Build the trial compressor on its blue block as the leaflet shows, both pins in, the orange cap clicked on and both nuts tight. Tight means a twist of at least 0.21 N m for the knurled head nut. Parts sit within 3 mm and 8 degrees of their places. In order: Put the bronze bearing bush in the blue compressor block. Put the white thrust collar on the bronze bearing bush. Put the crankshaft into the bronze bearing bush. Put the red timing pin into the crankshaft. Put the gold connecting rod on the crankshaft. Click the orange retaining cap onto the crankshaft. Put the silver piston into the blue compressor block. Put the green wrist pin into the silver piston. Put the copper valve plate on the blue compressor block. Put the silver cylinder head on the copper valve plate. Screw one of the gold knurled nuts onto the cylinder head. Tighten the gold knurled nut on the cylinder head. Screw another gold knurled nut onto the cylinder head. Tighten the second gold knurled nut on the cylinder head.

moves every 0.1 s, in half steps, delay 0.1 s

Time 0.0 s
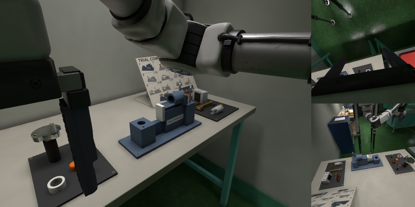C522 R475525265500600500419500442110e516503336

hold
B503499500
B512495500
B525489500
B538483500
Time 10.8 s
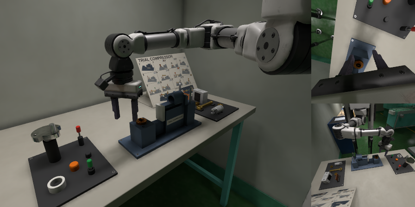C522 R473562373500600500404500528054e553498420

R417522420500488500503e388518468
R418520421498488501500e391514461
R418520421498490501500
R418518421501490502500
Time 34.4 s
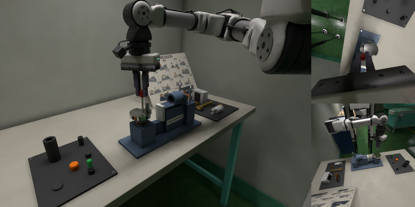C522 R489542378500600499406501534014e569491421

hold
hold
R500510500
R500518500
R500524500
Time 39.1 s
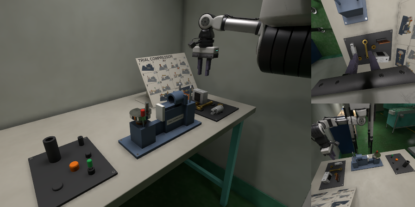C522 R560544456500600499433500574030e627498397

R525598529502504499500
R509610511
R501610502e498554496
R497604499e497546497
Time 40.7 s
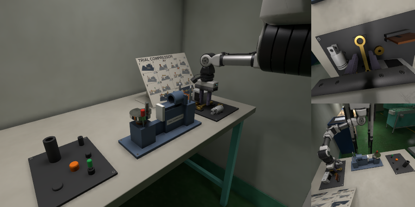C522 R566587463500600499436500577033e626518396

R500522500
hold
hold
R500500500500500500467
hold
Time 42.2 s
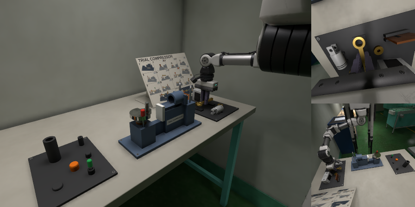C522 R566584463500600500436500577011e626518396

R500384500e504446505
R497382497e503444503
R490384491e500444504
R482392482e499446503
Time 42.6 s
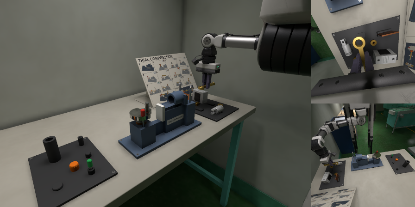C522 R566560463500600500436500577011e627507397

R460412460e495454504
R440438438e493466505
R426466425e490484508
R420488421e486492512
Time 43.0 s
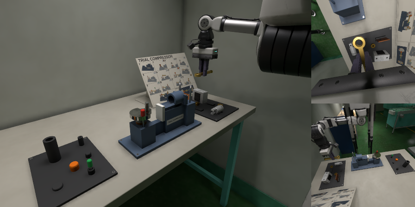C522 R556544454500600500436500577011e626497398

R416500418
R416500418
R416498418
R418498417e460494529
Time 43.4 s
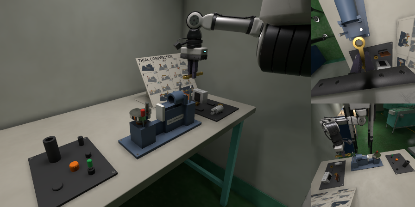C522 R540543437500600500436500577011e622497401

R418500417e456488531
R418500417e447486535
R416498416e435486537
R416498418
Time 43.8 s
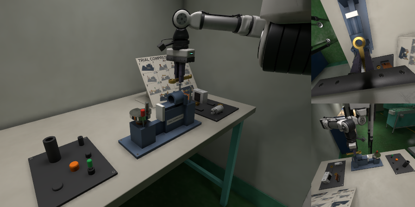C522 R523543420500600499436501577011e613495407

R416500418
R419502419
R430518429
R445534445e435502520
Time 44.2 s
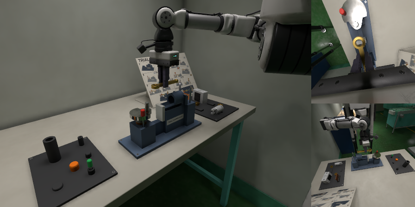C522 R506543403500600499436501577011e597493415

R467540468e461510512
R488534487
R499522498
R500510500
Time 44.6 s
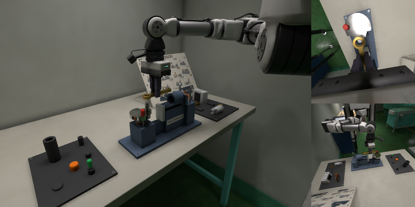C522 R500551397500600499436501577011e588495418

R500504500
hold
R501502502
hold
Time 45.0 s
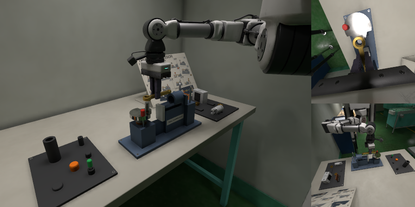C522 R500552397500600499436501577011e588496418

R500500500
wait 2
R500508500502498499500
R498518501
R497522499
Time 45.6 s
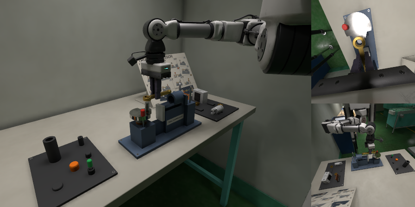C522 R500552397500600500436500577011e588496418

R500522500
R500528500
R500532500
R500528500
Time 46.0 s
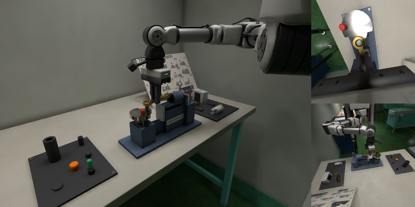C522 R500557397500600500436500576011e588498418

R500520500
hold
hold
R500504500500500500517
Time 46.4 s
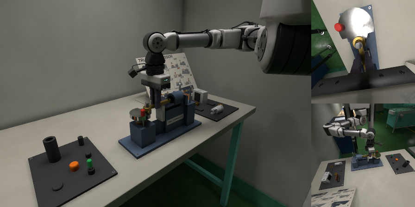C522 R500561397500600500435500576011e588501419

hold
hold
hold
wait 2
R500494500
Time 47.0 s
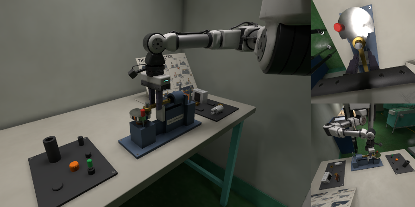C522 R500562397500600500435500576028e588501419

R500474500
R497452497e494470500
R478436483500494500500e472462505
R456438466500488500504e441462509
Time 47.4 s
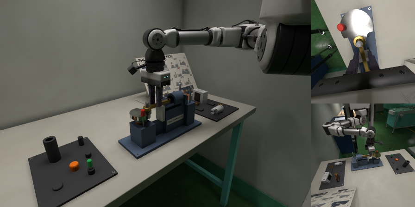C522 R500557397500600500435500576028e587498419

R432470450500484500500e412480512
R417506441500482500506
R411528435500480500500
R412532433500478500506
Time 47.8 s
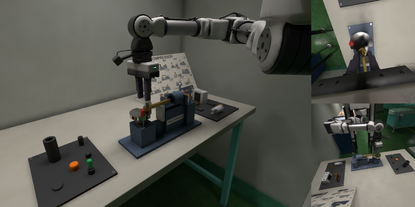C522 R488550388500600500428500569030e571494421

R412532433500478500500e387512493
R412534434501480502500e387514484
R412534434499480503500e391516478
R412534434498480501505e395522472
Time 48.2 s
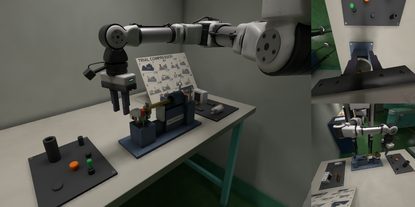C522 R469557375501600501418500558036e547497419

R412534434500480500500e397520465
R411534435501478502500e401520459
R411534437501478502500e405518453
R418540438499480503503e414522449
